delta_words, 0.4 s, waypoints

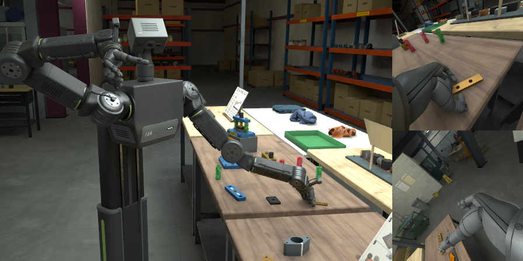R -159 73 973, 84 23 -49, -54 30 -79, 81, tips 13 -10 103, 18 89 104, 3 90 105, -11 90 102, -24 88 86. L 530 716 1597, 38 92 -11, -29 0 -96, 19, tips 14 -18 90, 14 -61 91, 5 -36 62, -8 -33 55, -18 -33 50. Base. Camera 714, 0 23 97, 100 0 0

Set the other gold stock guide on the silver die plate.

R right 1 tipaway 0 L down 2 tipaway 0 close 7t501495500i501505500m500500500r500500499l501500499 B500500500
